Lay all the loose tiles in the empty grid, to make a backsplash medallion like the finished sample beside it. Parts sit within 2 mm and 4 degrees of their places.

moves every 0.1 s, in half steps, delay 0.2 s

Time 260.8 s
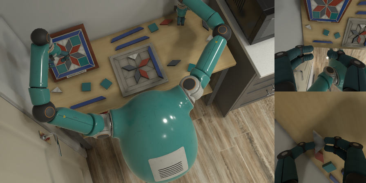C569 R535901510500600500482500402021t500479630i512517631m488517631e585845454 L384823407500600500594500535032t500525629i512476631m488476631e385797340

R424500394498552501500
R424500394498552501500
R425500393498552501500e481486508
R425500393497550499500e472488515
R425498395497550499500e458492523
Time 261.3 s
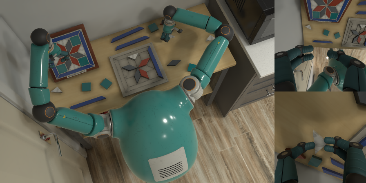C569 R516900481500600501440501420021t500479630i512517631m488517631e585842453 L384823407500600500594500535032t500525629i512476631m488476631e385797340

R426500397498552501500
R430504401498550501500
R437506409498544501500
R450508429497536499500
R463510449497526499500
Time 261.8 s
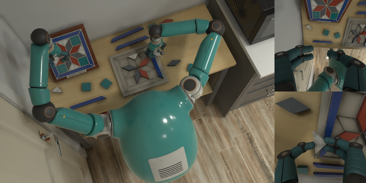C569 R497901454500600501411500453021t500479630i512517631m488517631e571841460 L384823407500600500594500535032t500525629i512476631m488476631e385797340

R479510470500516500500
R490506485
R495502496498502501500
hold
hold
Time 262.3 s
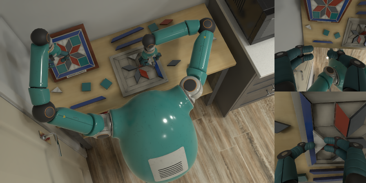C569 R491903447500600500406500466021t500479630i512517631m488517631e564842462 L384823407500600500594500535032t500525629i512476631m488476631e385797340

hold
hold
R500512500500502500500
R500522500
R500522500
R500514500e500498500
